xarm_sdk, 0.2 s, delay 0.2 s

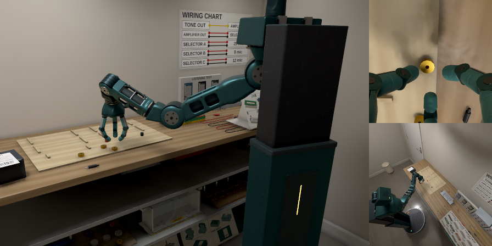R 420 454 72, 0 -1 -100, -98 20 0, 36, tips 0 -26 153, 23 13 153, -23 13 153. Base. Camera -800 611 503, 89 -34 -29, -35 -94 2
arm.set_servo_cartesian([419.7, 454.2, 72.5, -179.9, -0.4, -101.6])
arm.set_gripper_position(206)
arm.move_thumb(0.0, -26.0, 152.9)
arm.move_index(22.5, 13.0, 153.0)
arm.move_middle(-23.0, 13.3, 152.7)
base.move(0.0, 0.0, 0.0)

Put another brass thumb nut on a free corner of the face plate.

arm.set_servo_cartesian([420.0, 454.3, 56.1, -179.8, -0.2, -101.7])
arm.move_thumb(0.0, -25.2, 153.2)
arm.move_index(22.4, 13.4, 152.9)
arm.move_middle(-22.5, 12.4, 152.7)
base.move(-0.3, 0.0, 0.0)
